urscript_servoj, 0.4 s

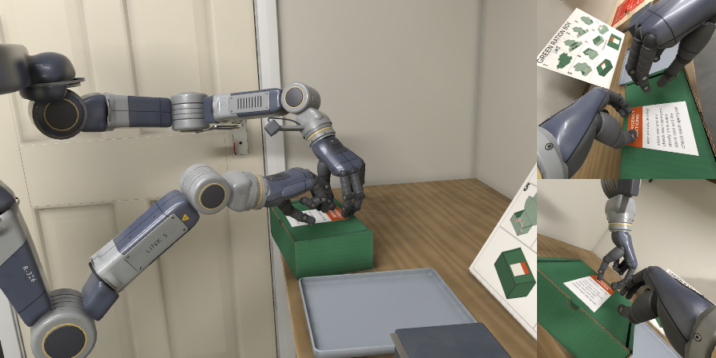R joints -29 23 9 100 5 -48 -8, 583 29 928, 55 27 -79, 71 35 62, 16, tips 15 31 125, 23 62 125, 6 63 125, -10 40 66, -21 39 59. L joints 27 83 -79 58 95 -62 -32, 642 99 910, 3 1 -100, -55 84 -1, 32, tips 13 -23 124, 24 -70 125, 6 -70 126, -10 -40 66, -21 -39 60. Torso joints 505. Base. Camera 472 -860 1247, 3 96 -27, 100 -5 -6
servoj([-0.5118, 0.4090, 0.1531, 1.7410, 0.0915, -0.8442, -0.1443]) # right
rq_move(213) # right
set_thumb([0.015, 0.031, 0.125]) # right
set_index([0.023, 0.062, 0.125]) # right
set_middle([0.006, 0.063, 0.125]) # right
set_ring([-0.010, 0.040, 0.066]) # right
set_little([-0.021, 0.039, 0.059]) # right
servoj([0.4772, 1.4473, -1.3801, 1.0136, 1.6623, -1.0734, -0.5512]) # left
rq_move(171) # left
set_thumb([0.013, -0.023, 0.124]) # left
set_index([0.024, -0.070, 0.125]) # left
set_middle([0.006, -0.070, 0.126]) # left
set_ring([-0.010, -0.040, 0.066]) # left
set_little([-0.021, -0.039, 0.060]) # left
set_torso([0.505])
set_base([0.000, 0.000, 0.0000])

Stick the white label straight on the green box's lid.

servoj([-0.4866, 0.3886, 0.1540, 1.6768, 0.1363, -0.7654, -0.1851]) # right
rq_move(214) # right
set_thumb([0.015, 0.032, 0.124]) # right
set_index([0.023, 0.061, 0.125]) # right
set_middle([0.006, 0.062, 0.125]) # right
set_ring([-0.010, 0.040, 0.065]) # right
servoj([0.4734, 1.4362, -1.3878, 1.0001, 1.6555, -1.0680, -0.5635]) # left
rq_move(169) # left
set_thumb([0.012, -0.024, 0.124]) # left
set_index([0.023, -0.074, 0.126]) # left
set_base([0.000, 0.000, 0.0004])
